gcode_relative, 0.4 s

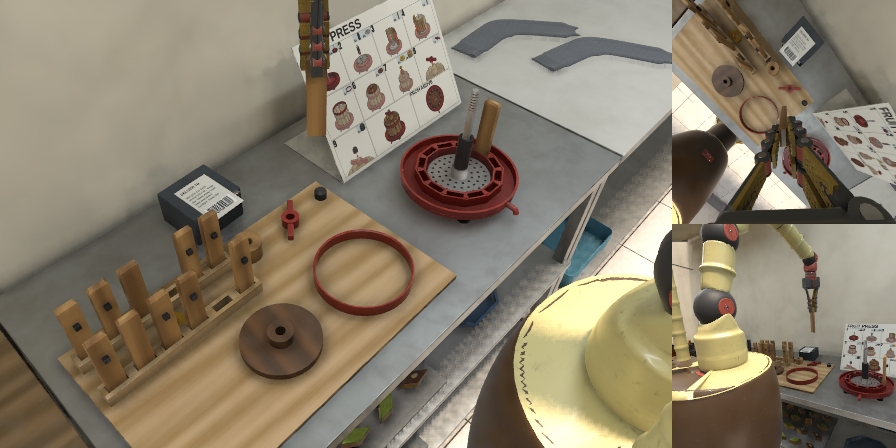R 647 28 387, -1 1 -100, 87 -49 -1, 11. Base. Camera -13 509 884, 54 -43 -72, -61 -79 1

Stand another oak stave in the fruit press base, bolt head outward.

G91 G1 X-5.6 Y-109.3 Z-43.4 A-0.1 B0.0 C-8.2 S6.5
